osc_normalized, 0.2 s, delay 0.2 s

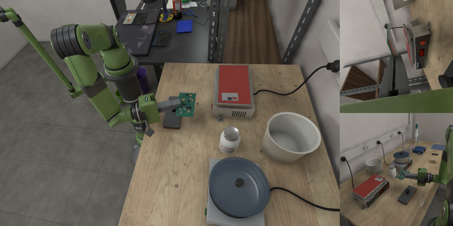R 376 74 123, 43 91 0, 0 0 -100, 1. Camera 713 -139 616, -54 25 -80, 57 81 -12

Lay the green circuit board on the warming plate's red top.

[-0.063, 0.279, 0.001, 0.000, 0.000, 0.000, 1.00]
